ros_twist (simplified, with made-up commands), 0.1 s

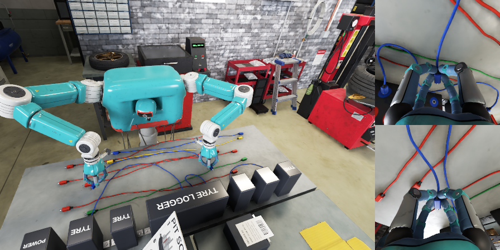R 403 -292 873, 8 -8 -99, 100 7 7, 13, tips 0 -11 120, 9 0 119, 0 15 122, -16 0 122. L 462 224 874, 10 4 -99, -92 38 -8, 13, tips 0 12 120, 10 0 119, 0 -15 122, -16 0 122. Base. Camera 1008 -126 1591, -74 30 -60, 34 94 6

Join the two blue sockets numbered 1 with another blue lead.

right_twist: {linear: {x: 0.092, y: 0.110, z: 0.008}, angular: {x: -0.01, y: -0.04, z: 0.69}}
right_gripper: {position: 0.000}
right_thumb: {thumb_x: 0.000, thumb_y: 0.000, thumb_z: 0.000}
right_index: {index_x: 0.000, index_y: 0.000, index_z: 0.000}
right_middle: {middle_x: 0.000, middle_y: 0.000, middle_z: 0.000}
right_ring: {ring_x: 0.000, ring_y: 0.000, ring_z: 0.000}
left_twist: {linear: {x: 0.031, y: -0.077, z: 0.015}, angular: {x: 0.00, y: -0.07, z: -0.44}}
left_gripper: {position: 0.000}
left_thumb: {thumb_x: 0.000, thumb_y: 0.000, thumb_z: 0.000}
left_index: {index_x: 0.000, index_y: 0.000, index_z: 0.000}
left_middle: {middle_x: 0.000, middle_y: 0.000, middle_z: 0.000}
left_ring: {ring_x: 0.000, ring_y: 0.000, ring_z: 0.000}
cmd_vel: {linear: {x: 0.000, y: 0.000}, angular: {z: 0.00}}
